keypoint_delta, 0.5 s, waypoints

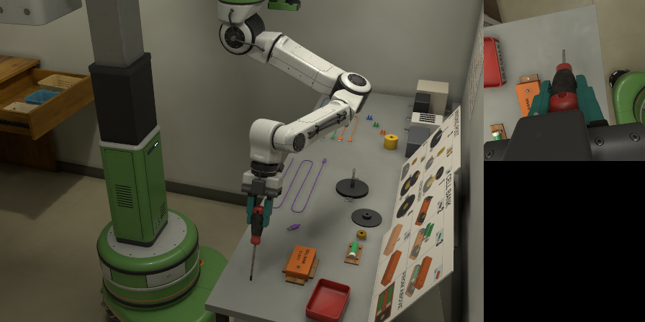R 32 830 1127, -11 94 -32, -94 0 33, 32. Base. Camera 1008, -1 50 87, 100 1 0

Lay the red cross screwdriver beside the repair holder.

R508543527500504517509504514 B500500500
